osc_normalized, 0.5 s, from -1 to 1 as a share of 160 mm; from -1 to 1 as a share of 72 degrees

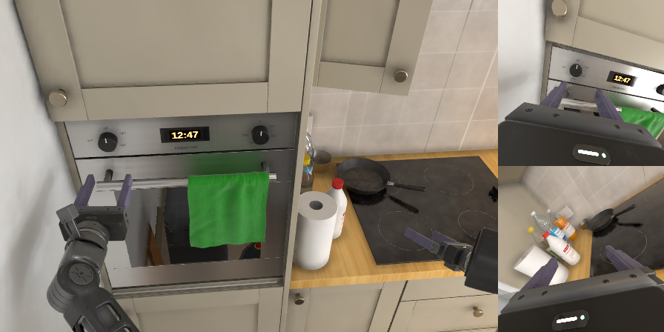R 521 -210 170, 88 38 -29, 24 -87 -43, 110. L 411 602 523, 100 -8 -1, -8 -100 0, 66. Camera -320 394 1133, 78 -9 -62, -10 -99 1

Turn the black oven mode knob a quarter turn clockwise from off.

[0.002, 0.000, -0.001, 0.000, 0.000, 0.000, -1.00, 0.109, 0.075, 0.096, -0.001, -0.005, 0.037, -0.15]
